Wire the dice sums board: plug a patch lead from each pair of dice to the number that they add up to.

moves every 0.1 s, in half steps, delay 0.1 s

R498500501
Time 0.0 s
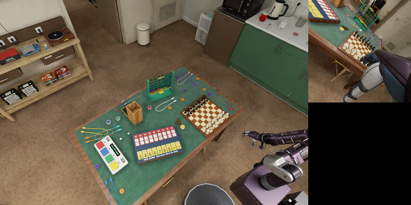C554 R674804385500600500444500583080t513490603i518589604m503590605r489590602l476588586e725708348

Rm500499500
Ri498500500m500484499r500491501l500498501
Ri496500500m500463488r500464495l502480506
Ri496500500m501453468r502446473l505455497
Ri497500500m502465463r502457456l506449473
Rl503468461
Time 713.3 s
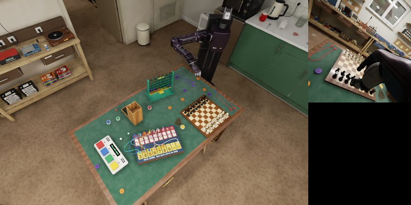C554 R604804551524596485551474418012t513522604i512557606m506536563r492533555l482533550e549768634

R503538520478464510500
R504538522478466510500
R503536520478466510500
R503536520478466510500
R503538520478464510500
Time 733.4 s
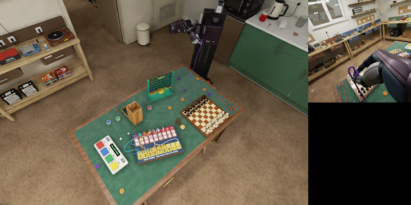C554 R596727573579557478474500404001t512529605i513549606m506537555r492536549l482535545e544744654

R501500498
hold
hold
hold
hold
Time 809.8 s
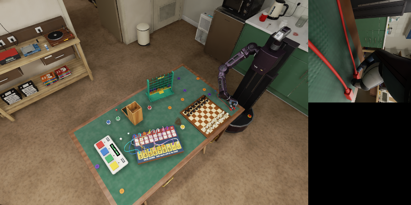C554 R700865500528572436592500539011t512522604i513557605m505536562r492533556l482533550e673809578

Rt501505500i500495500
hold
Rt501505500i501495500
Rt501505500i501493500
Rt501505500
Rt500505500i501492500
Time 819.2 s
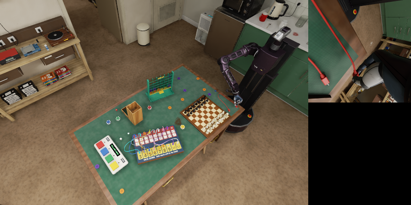C554 R701852498486562423587545521002t513528604i513547605m506538553r492535547l482535543e660774571

hold
R501500498
R500498492498502499500e503484487
R498496486497504495500e507470473
R500496484498506494500e513450457
R498496486498504494500e522440444
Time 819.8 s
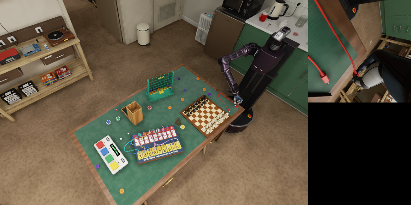C554 R700852497486561422588543519002t513528604i513547605m506538553r492535547l482535543e661772569

R492494486497504497500e526440443
R489490482496506493500e522456459
R492488479495504489500e514478475
R499486482494500485500e504496493
R504484484492496486500e495506505
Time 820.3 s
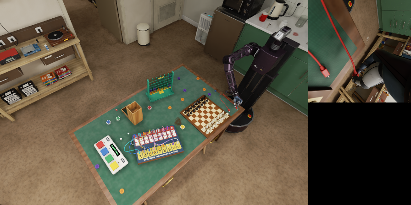C554 R699850492489559420592537514002t513528604i513547605m506538553r492535547l482535543e666761558

R511488495491490484500e491514513
R516490506491484482500
R519496518493480483500
R517498524494480485500
R513502525497484488500
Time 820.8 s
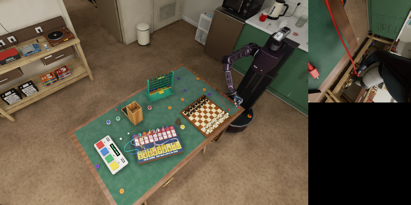C554 R702848493504555417594526523002t513528604i513547605m506538553r492535547l482535543e665762560

R510504520498488492500
hold
hold
hold
hold
R505498497500498500500
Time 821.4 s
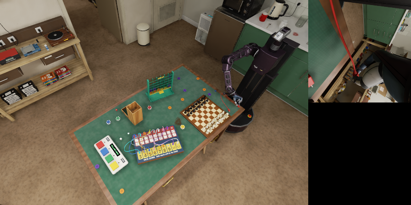C554 R703848496513554417593522529002t513528604i513547605m506538553r492535547l482535543e664763560

R510496489501494498500e507498488
R517492479505490497500e514498475
R524490473509484495500e519500470
R528490472513478494500
R525498477515476494500
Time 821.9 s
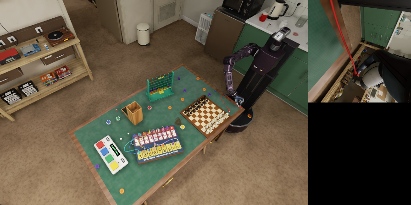C554 R707847493521557420591518537002t513528604i513547605m506538553r492535547l482535543e667763557

R517508485517474495500
R505522497517476495500
R492536510520478497500e481602536
R479548520518482497500e473624555
R458560530518488499500e481626561
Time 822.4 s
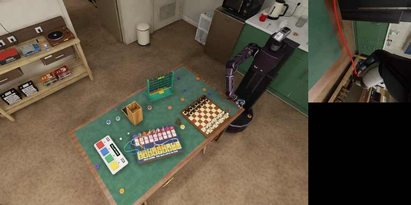C554 R709852492540566436581506558002t513528604i513547605m506538553r492535547l482535543e671775553

R450566538516492500500e503602541
R464554537512496499500e507572527
R473540530509498502500e505550519
R484524519506500500500e505528511
R494508508502500501500e501512502
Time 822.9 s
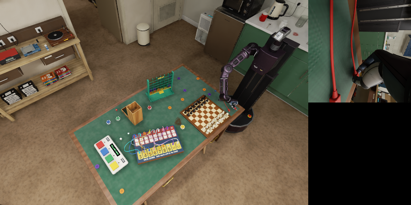C554 R700864500543571444579500561002t513528604i513547605m506538553r492535547l482535543e671791560

Re500504500
hold
hold
R504472499
R504446499499498502500
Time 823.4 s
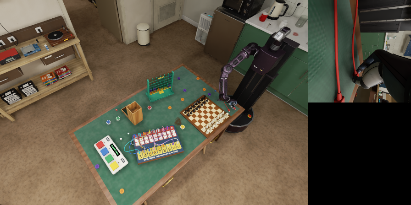C554 R700864500542572445579500561002t513528604i513547605m506538553r492535547l482535543e672792561

R501428498494492510500
R500430500490484517500
R500440500487478522500
R498450501486476526500
R498456499484474527500
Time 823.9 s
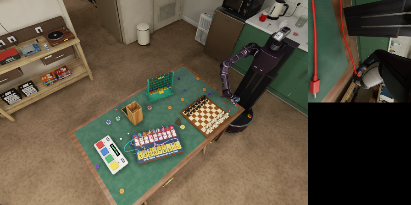C554 R700849500540573444572513568002t513528604i513547605m506538553r492535547l482535543e665780563

R498456499483474529500
R498458501483474529500
R498458501485474529500
R498456501485474529500e495454503
R499456498485474529500e500452500
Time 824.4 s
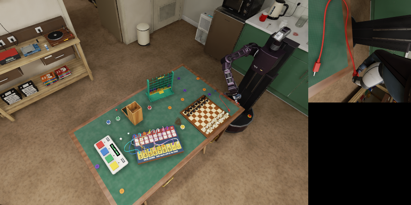C554 R698839500534574442550538578002t513528604i513547605m506538553r492535547l482535543e663765562

R500456500483474529500
R498456501483472529500
R498456501483474529500
R498458501485474529500
R498458501485474529500
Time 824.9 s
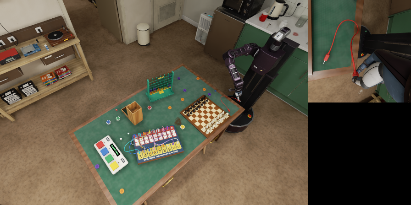C554 R697829500529573438521558579002t513528604i513547605m506538553r492535547l482535543e664752563

R498458501485474529500e506456507
R498456499483474529500e503464512
R498458501483474527500
R498458501483474527500
R498458501483474529500
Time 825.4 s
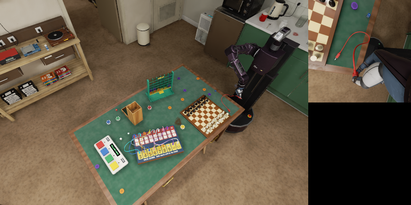C554 R696819500526571435489569571002t513528604i513547605m506538553r492535547l482535543e665742565

R498456501483474529500
R500458500485476529500
R498458501485476529500
R498458499483474529500
R498458499483474529500
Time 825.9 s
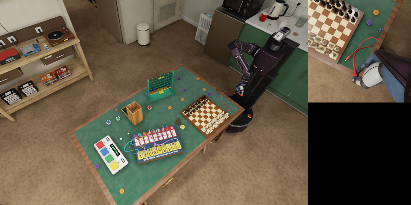C554 R695809500523568430458572556002t513528604i513547605m506538553r492535547l482535543e669731567

R498458501483474529500
R496458501483474529500
R496458501483474529500
R498458499483476529500e511468520
R498458501483476529500e511470520
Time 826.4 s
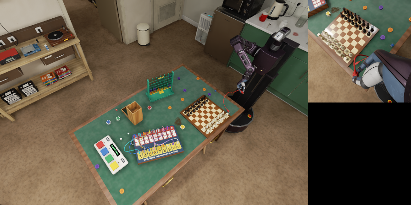C554 R693799500523563426432565534002t513528604i513547605m506538553r492535547l482535543e671722572

R498458501483474529500e508474523
R498458501485474529500
R496458499485474529500
R496458499483474529500
R496458499483474529500
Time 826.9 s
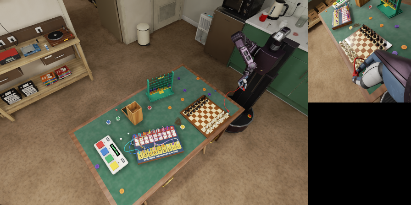C554 R692788500525558423412547507002t513528604i513547605m506538553r492535547l482535543e673716578

R498458499483474527500
R498458499483474527500e496492532
R498458499483474529500
R496458499483474529500
R498460501483476529500e474522540
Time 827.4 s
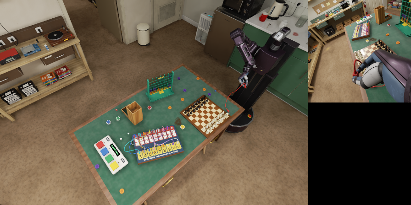C554 R691778500529554421405524482002t513528604i513547605m506538553r492535547l482535543e672714586

R496458499483474529500e466536544
R496456499484476527500e466536544
R496450499487480522500e484512542
R500444500490486515500e502492537
R503444497494492508500e515476531
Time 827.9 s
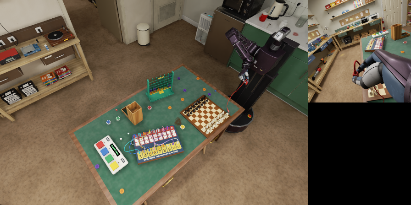C554 R690768500532551420407503464002t513528604i513547605m506538553r492535547l482535543e666719594

R504446499497496503500e520472528
R502450499e523470523
R502456499
R502472499
Rt503513496r500501499
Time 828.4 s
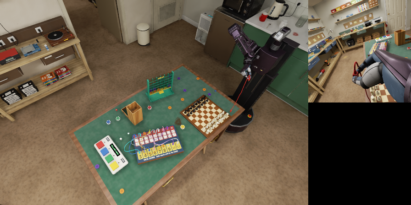C554 R690756500533550420408500462002t513528604i513547605m506538553r492535547l482535543e671713600

R501496498
Rt501513496i503485494
hold
hold
hold
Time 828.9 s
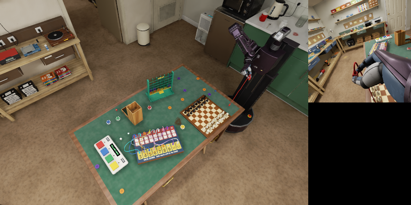C554 R690755500533550420408500462001t512528604i515547606m506538553r492536547l482535542e672712601

hold
R502484499
R502466499
R504440499
R502424499
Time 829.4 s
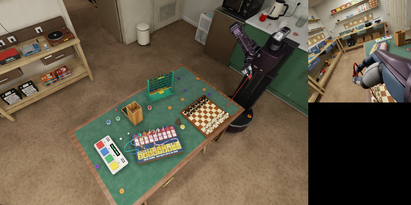C554 R690751500533550420408500462001t511528604i516547606m506538553r492536547l482535542e673711602

R498406501501500502500e538466535
R491400506e520486536
R475416515e498508538
R461448523502500501500e481524536
R449478526504502501500
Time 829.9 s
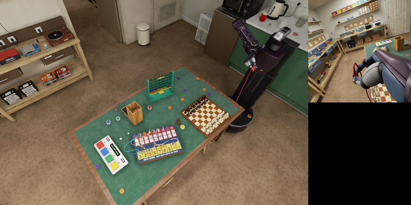C554 R687731502533550420407500462001t511528604i516547606m506538553r492536547l482535542e679706610

R447494527
R446500529502502501500
R442500532503500503500
R431500537505500503500
R420500542
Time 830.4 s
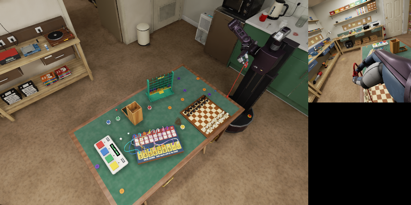C554 R673730509531553421407500463001t511528604i516547606m506538553r492536547l482535542e674712618

R408500550504502501500
R401500556504502501500e485544543
R398498559505502503500e488542539
R399498556e487542530
R404498553503502503500
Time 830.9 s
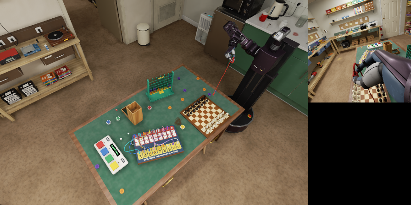C554 R649730522530556423407500464001t511528604i516547606m506538553r492536547l482535542e670723628

R414500548
R428500540502500501500
R440500533
R448498529
R451498528
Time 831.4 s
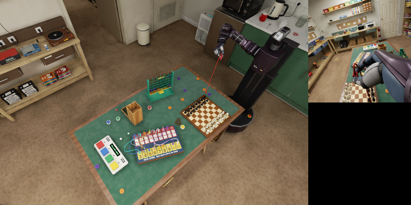C554 R630730533530557424407500464001t511528604i516547606m506538553r492536547l482535542e667730631

R453498527
R459500524
R469500517
R480500510
R493498504
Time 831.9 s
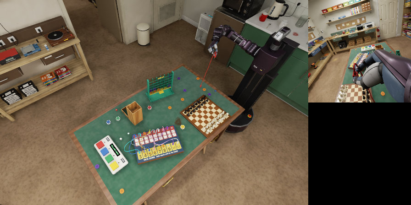C554 R620730538530557424407500464001t511528604i516547606m506538553r492536547l482535542e665733630

hold
R504498499
hold
hold
hold
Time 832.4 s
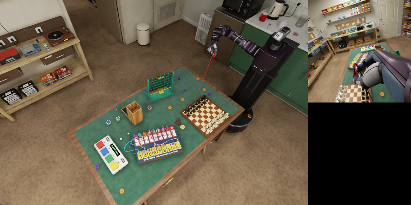C554 R619730539530557424407500464001t511528604i516547606m506538553r492536547l482535542e665734630

hold
hold
R504498499
hold
hold
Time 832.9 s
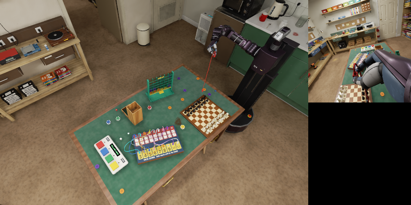C554 R619730539530557424407500464001t511528604i516547606m506538553r492536547l482535542e665733630

hold
hold
hold
B499502499
B498507498
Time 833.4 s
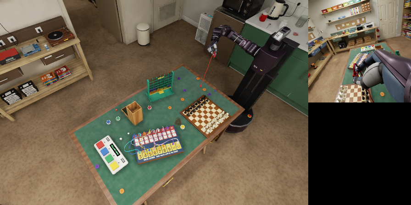C554 R619730539530557424407500464001t511528604i516547606m506538553r492536547l482535542e665733630

B496515495
B494523492
B491531489
B489539487
B488546485
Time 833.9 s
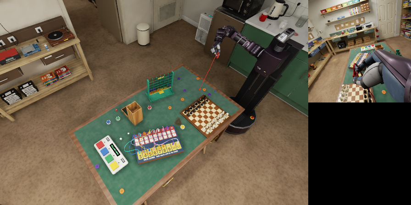C554 R627730536528557423406500466001t511528604i516547606m506538553r492536547l482535542e673733627

B487552483
B485558481
B483563479
B482567477
B482569477
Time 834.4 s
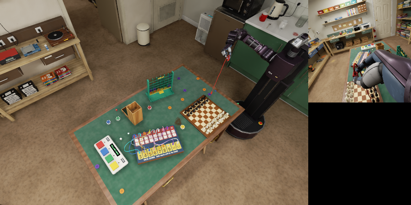C554 R648730527523557421404500473001t511528604i516547606m506538553r492536547l482535542e699733615

B482572476
R499500498 B481573476
B481573475
B481573476
B482571476
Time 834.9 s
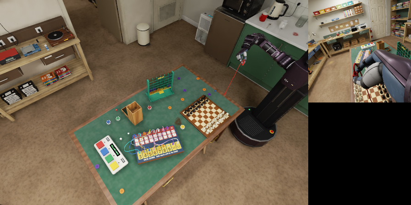C554 R673730513516557420402500481001t511528604i516547606m506538553r492536547l482535542e731733597

B483567477
B484564478
B484561480
B485555482
B487549484
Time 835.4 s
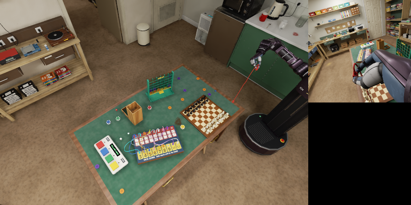C554 R695730499509557419401500489001t511528604i516547606m506538553r492536547l482535542e760734578

B489542486
B491535488
B492527491
B495519494
B497510496
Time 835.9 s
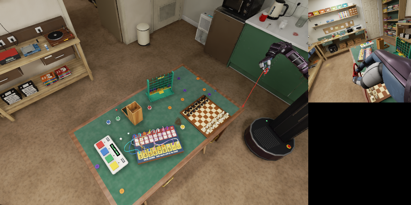C554 R708729490506557418400500493001t511528604i516547606m506538553r492536547l482535542e778734564

B501502502
B509494515
B521486534
B533480551
B540476562
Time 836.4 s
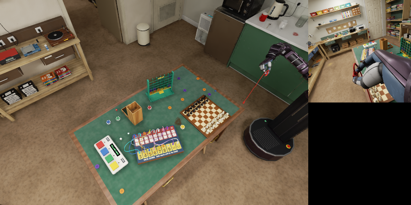C554 R704729483510557419401499487001t511528604i516547606m506538553r492536547l482535542e772734561

B542475565
B542475565
B535479555
B527484542
B514491523
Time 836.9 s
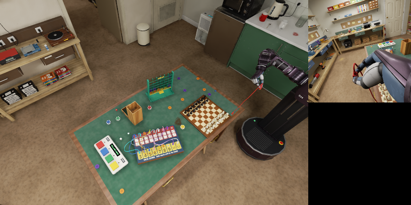C554 R682730450528557423406501466001t511528604i516547606m506538553r492536547l482535542e734733542

hold
hold
hold
hold
hold
